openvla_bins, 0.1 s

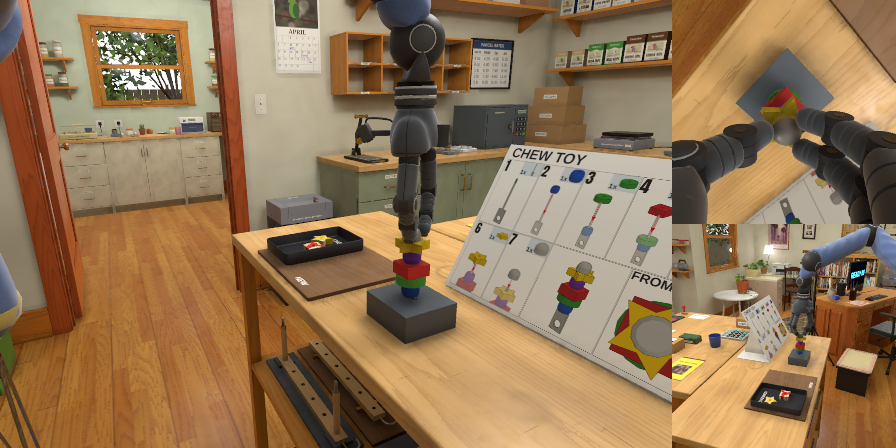R 118 2 659, 3 96 28, 36 -27 89, 17, tips 0 -20 176, 15 19 177, -15 19 178. Base. Camera 354, -2 -96 -28

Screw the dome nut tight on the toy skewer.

128 128 128 128 128 128 3 128 129 128 128 128 128 128 128 128 128 128 128
